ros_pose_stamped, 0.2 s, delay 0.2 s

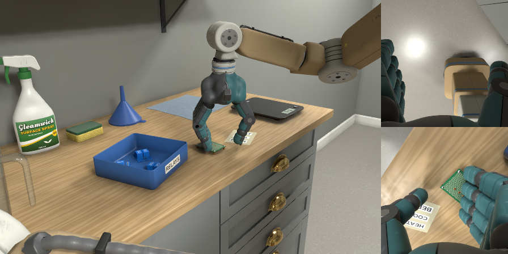R 432 -466 35, 1 0 -100, 100 -5 1, 59, tips 0 -44 180, 43 41 184, 14 41 184, -14 41 184, -43 41 184. L 653 241 -12, 0 0 -100, 0 -100 0, 156, tips 0 97 180, 43 -93 183, 14 -93 183, -14 -93 183, -43 -93 183. Camera 533 357 382, -2 -93 -36, -100 3 -3
right_pose: {position: {x: 0.4323, y: -0.4665, z: 0.0354}, orientation: {x: 0.723, y: 0.691, z: 0.004, w: 0.001}}
right_gripper: {position: 0.0592}
right_thumb: {thumb_x: 0.0000, thumb_y: -0.0437, thumb_z: 0.1803}
right_index: {index_x: 0.0427, index_y: 0.0413, index_z: 0.1835}
right_middle: {middle_x: 0.0142, middle_y: 0.0413, middle_z: 0.1835}
right_ring: {ring_x: -0.0142, ring_y: 0.0413, ring_z: 0.1835}
right_little: {little_x: -0.0427, little_y: 0.0413, little_z: 0.1835}
left_pose: {position: {x: 0.6533, y: 0.2412, z: -0.0118}, orientation: {x: -1.000, y: 0.000, z: 0.002, w: 0.001}}
left_gripper: {position: 0.1564}
left_thumb: {thumb_x: 0.0000, thumb_y: 0.0966, thumb_z: 0.1802}
left_index: {index_x: 0.0427, index_y: -0.0934, index_z: 0.1834}
left_middle: {middle_x: 0.0142, middle_y: -0.0934, middle_z: 0.1834}
left_ring: {ring_x: -0.0142, ring_y: -0.0934, ring_z: 0.1834}
left_little: {little_x: -0.0427, little_y: -0.0934, little_z: 0.1834}

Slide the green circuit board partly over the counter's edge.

right_pose: {position: {x: 0.3912, y: -0.4390, z: 0.0334}, orientation: {x: 0.714, y: 0.700, z: 0.002, w: -0.005}}
right_gripper: {position: 0.0589}
right_thumb: {thumb_x: 0.0000, thumb_y: -0.0441, thumb_z: 0.1804}
right_index: {index_x: 0.0427, index_y: 0.0412, index_z: 0.1834}
right_middle: {middle_x: 0.0142, middle_y: 0.0398, middle_z: 0.1835}
right_ring: {ring_x: -0.0142, ring_y: 0.0403, ring_z: 0.1835}
right_little: {little_x: -0.0427, little_y: 0.0412, little_z: 0.1834}
left_pose: {position: {x: 0.6535, y: 0.2413, z: -0.0118}, orientation: {x: -1.000, y: 0.000, z: 0.001, w: 0.001}}
